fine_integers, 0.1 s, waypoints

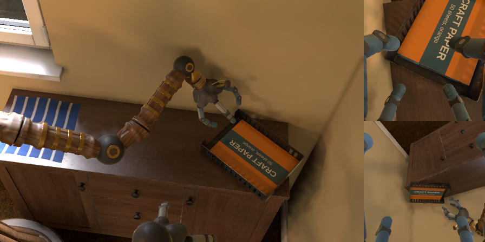R 752 -87 443, 15 31 -94, -28 92 26, 195, tips 0 -110 179, 109 0 179, 0 109 179, -109 0 179. L 892 596 150, 66 -12 -74, 38 -79 47, 110, tips 0 65 179, 64 0 179, 0 -65 179, -65 0 179. Camera 768 -505 1632, -3 57 -82, 99 12 5
75197,-8711,44279,-3858,28951,4370,19540,0,-10960,17893,10939,2,17899,0,10940,17898,-10940,2,17899,89220,59626,14963,25373,7774,9077,10972,0,6466,17887,6429,-26,17870,31,-6466,17916,-6467,5,17911

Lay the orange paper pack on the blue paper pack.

75210,-8680,44280,-3707,29012,4278,19540,0,-10955,17894,10935,2,17900,0,10935,17900,-10935,2,17900,87746,59130,21649,24487,7542,10143,10922,0,6423,17897,6462,-40,17875,30,-6460,17922,-6509,-5,17915
